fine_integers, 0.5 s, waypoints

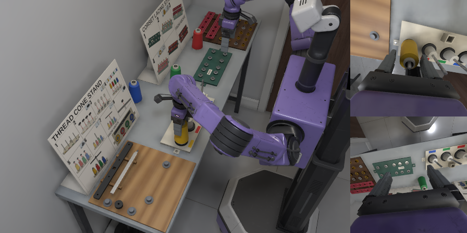R 386 -198 256, 0 0 -100, -2 100 0, 94. L 439 185 109, 1 0 -100, 3 -100 0, 64. Base. Camera 124 988 1131, 26 -61 -75, -92 -39 0
38565,-19760,25647,-308,31400,4,9400,43898,18453,10886,-31400,-408,-97,6439,0,0,0

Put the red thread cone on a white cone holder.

46364,-28620,22154,-3036,31292,68,8300,44070,24102,21422,-31127,-3486,-1119,6439,-1,-1,0
